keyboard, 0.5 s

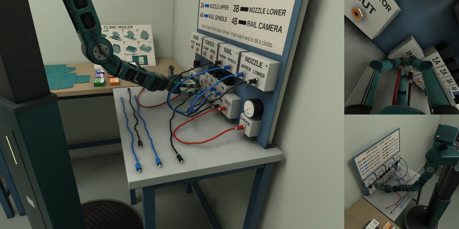R 125 380 1044, 95 18 27, 32 -34 -89, 6, tips 0 -11 151, 9 5 151, -11 6 152. Base. Camera 444, 1 46 89, 100 -2 0

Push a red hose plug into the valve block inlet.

> a6 s2 z24 thumb 0 -4 4 index 4 2 7 middle -4 2 7
